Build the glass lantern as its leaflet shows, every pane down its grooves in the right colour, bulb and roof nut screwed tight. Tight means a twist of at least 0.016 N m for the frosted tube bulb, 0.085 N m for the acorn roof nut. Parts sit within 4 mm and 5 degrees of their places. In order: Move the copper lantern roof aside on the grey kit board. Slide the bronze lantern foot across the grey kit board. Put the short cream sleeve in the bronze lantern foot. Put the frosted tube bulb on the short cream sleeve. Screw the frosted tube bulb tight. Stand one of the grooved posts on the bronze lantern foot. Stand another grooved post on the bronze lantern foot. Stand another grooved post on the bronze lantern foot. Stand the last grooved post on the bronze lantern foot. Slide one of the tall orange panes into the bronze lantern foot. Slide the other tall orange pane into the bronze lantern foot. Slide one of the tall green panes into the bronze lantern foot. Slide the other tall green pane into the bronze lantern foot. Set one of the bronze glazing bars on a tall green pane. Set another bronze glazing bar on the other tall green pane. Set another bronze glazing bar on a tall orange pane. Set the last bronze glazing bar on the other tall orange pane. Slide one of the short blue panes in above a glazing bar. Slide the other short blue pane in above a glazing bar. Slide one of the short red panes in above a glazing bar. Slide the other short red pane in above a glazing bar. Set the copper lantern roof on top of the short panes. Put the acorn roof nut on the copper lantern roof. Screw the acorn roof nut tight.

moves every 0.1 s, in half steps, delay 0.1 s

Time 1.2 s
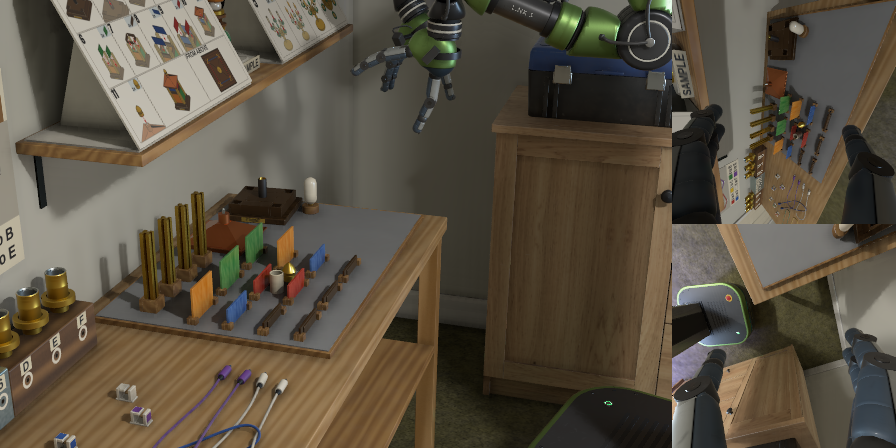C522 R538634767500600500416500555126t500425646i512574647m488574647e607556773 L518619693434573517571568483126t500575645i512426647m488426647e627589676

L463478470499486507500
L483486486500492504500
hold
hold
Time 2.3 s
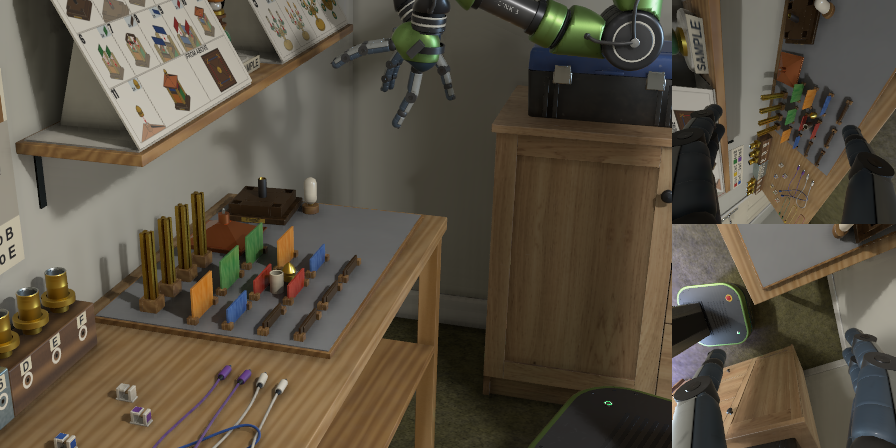C522 R538634767500600500416500555126t500425646i512574647m488574647e608556773 L511615688430571511570571489126t500575645i512426647m488426647e620589677

hold
hold
hold
B501502504
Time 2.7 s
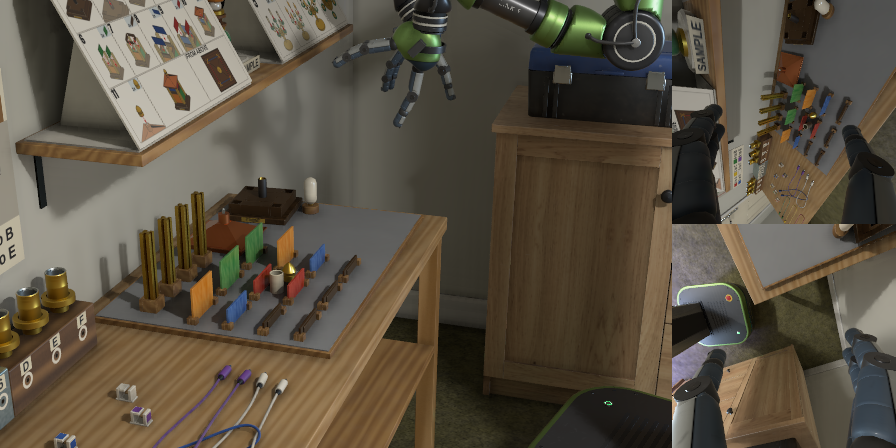C522 R539634767500600500416500555126t500425646i512574647m488574647e608556773 L512615688430571511570571489126t500575645i512426647m488426647e621589677

B505508513
B509516526
B513524539
B517531551
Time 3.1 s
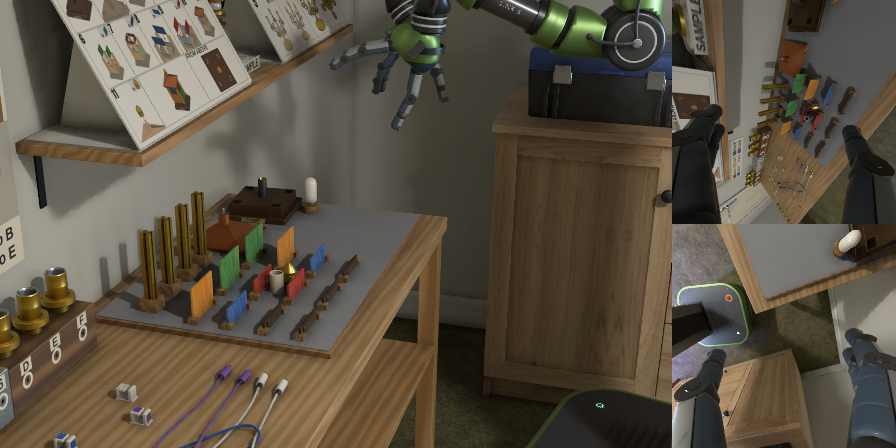C522 R532634758500600500413500550126t500425646i512574647m488574647e601556769 L510614678430571507570571492126t500575645i512426647m488426647e618589674

B520537560
B521542567
B522545572
B523546575
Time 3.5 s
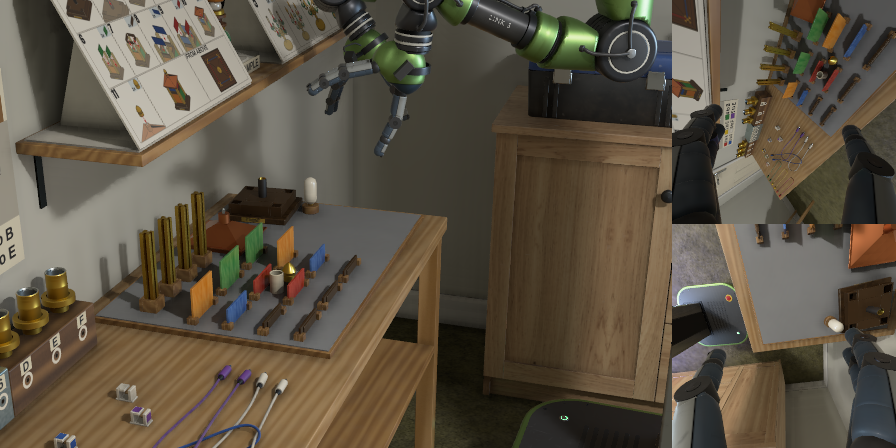C522 R508635722500600500405500533126t500425646i512574647m488574647e577556747 L501615638430571494571570506126t500575645i512426647m488426647e611589657

B523545574
B522544571
B520541566
B518536559
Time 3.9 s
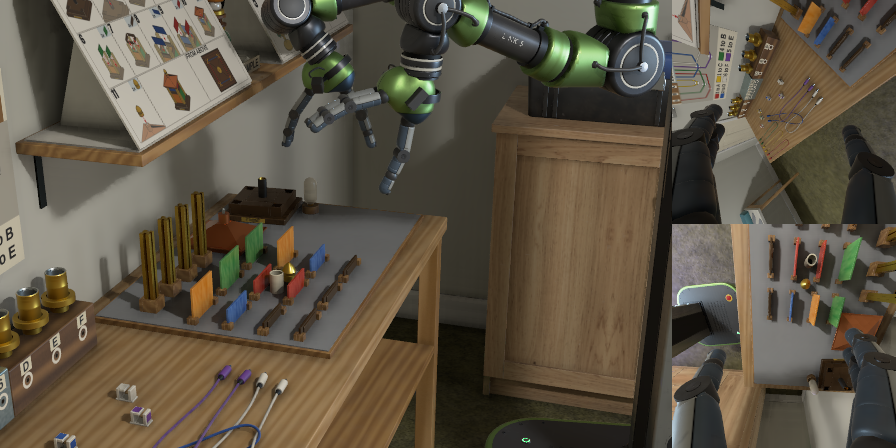C522 R492635674500600500401500511126t500425646i512574647m488574647e553556715 L504615592433571479568570522126t500575645i512426647m488426647e606589634

B515529549
B512522537
B508515525
B504507512
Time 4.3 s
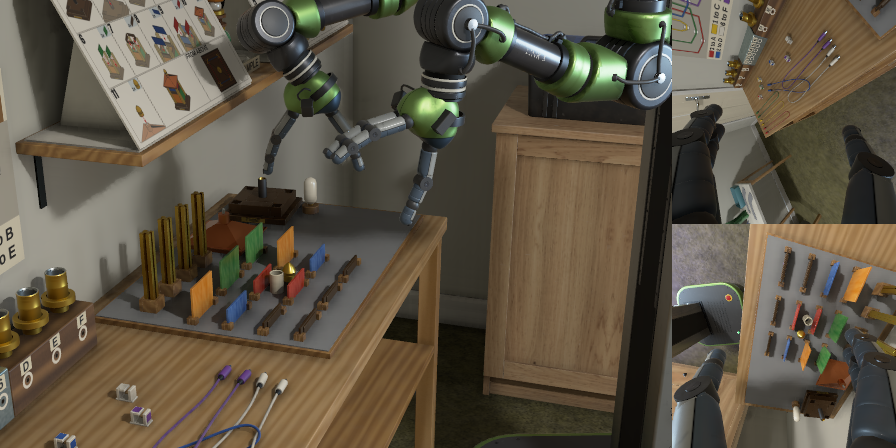C522 R487635644500600501400500497126t500425646i512574647m488574647e542557690 L510615563436571470564570531126t500575645i512426647m488426647e606589618

hold
hold
hold
hold
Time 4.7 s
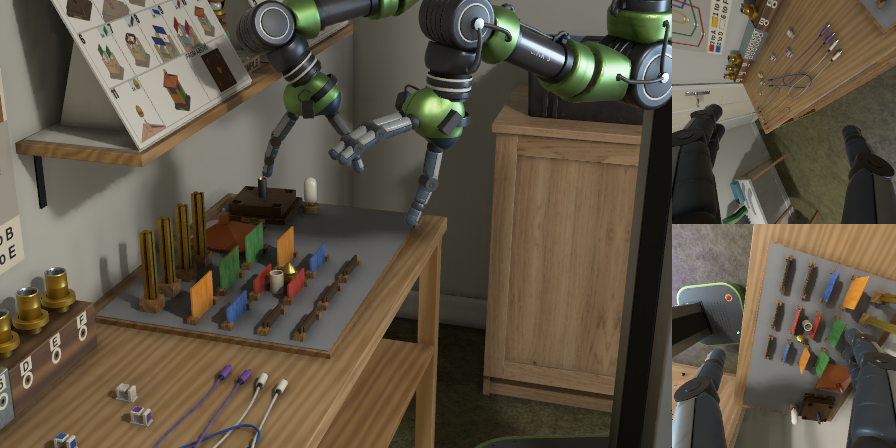C522 R487634642500600500400500496126t500425646i512574647m488574647e540556687 L511614563437571469564571531126t500575645i512426647m488426647e606589616

hold
hold
hold
hold
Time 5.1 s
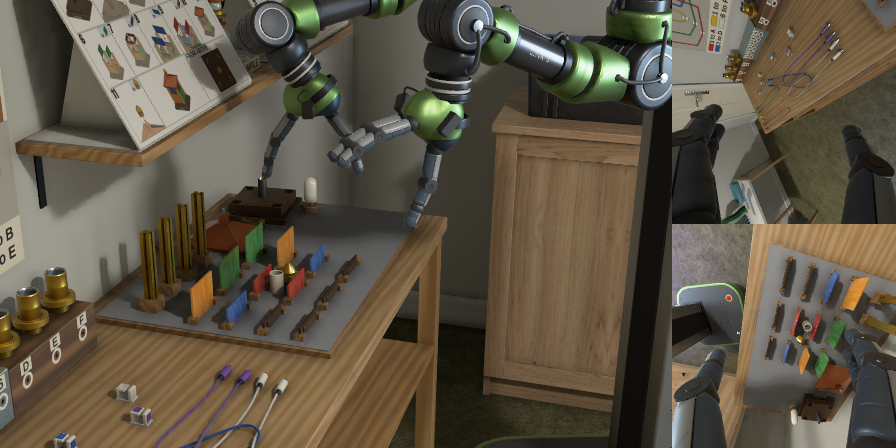C522 R487634641500600500400500496126t500425646i512574647m488574647e540556686 L511615561437571469564570531126t500575645i512426647m488426647e606589616

hold
hold
hold
hold
